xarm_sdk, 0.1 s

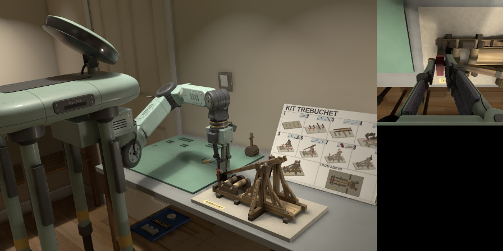R 464 -268 933, 0 0 -100, 0 -100 0, 20. Base. Camera -460 -1110 1454, 65 71 -28, 71 -69 -8
arm.set_servo_cartesian([464.3, -268.4, 933.1, 179.7, 0.1, 0.0])
arm.set_gripper_position(139)
base.move(0.0, 0.0, 0.0)

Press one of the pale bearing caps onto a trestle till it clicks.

arm.set_gripper_position(202)
base.move(0.1, 0.0, 0.0)
